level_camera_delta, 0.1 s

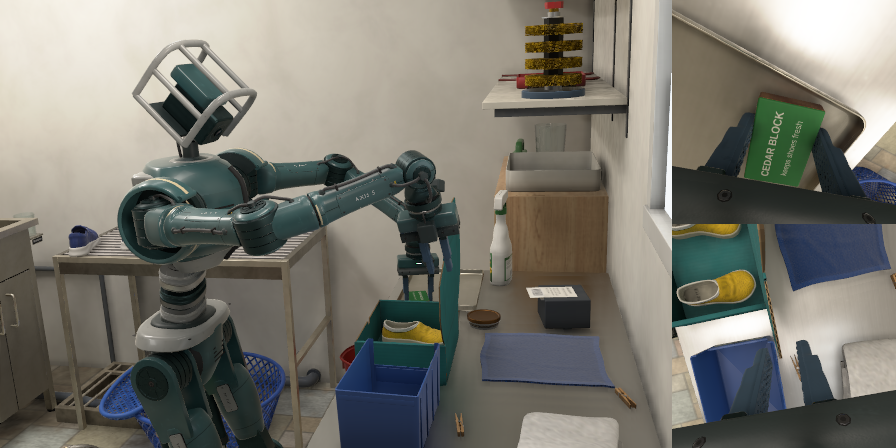R 178 433 1385, 22 95 21, 96 -17 -24, 25. L 189 699 1948, -1 100 1, -100 -1 -1, 54. Base. Camera 1598, -1 24 97, 100 6 0

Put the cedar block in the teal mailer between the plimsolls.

R500500500 L500493500500500500487
